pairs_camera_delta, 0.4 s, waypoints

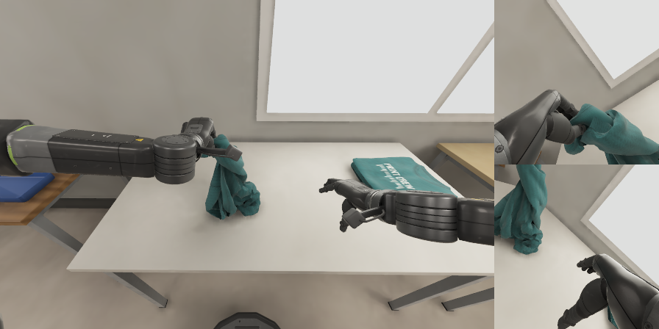R 245 123 490, -4 63 78, -17 -77 61, 96, tips 15 -12 123, 21 106 124, 4 106 125, -13 107 122, -28 104 102. L -107 -67 517, 2 23 97, 0 97 -23, 4, tips 16 -34 125, 22 -54 127, 4 -52 126, -13 -47 122, -28 -49 109. Base. Head 0 40. Camera 1433, 0 -75 -66

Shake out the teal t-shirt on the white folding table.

R: position x=+0 y=+0 z=+0 | L: position x=-7 y=-73 z=-45 rotation rx=+10.5 ry=+4.3 rz=+2.8 grip=-4 thumb thumb_x=+3 thumb_y=-38 thumb_z=-18 index index_x=-3 index_y=+24 index_z=-10 middle middle_x=+1 middle_y=+12 middle_z=-7 ring ring_x=+0 ring_y=-1 ring_z=+0 little little_x=+1 little_y=+0 little_z=+0 | base forward=+0 left=+0 turn_left=+0.0 | head pan=-0.1 tilt=-0.1
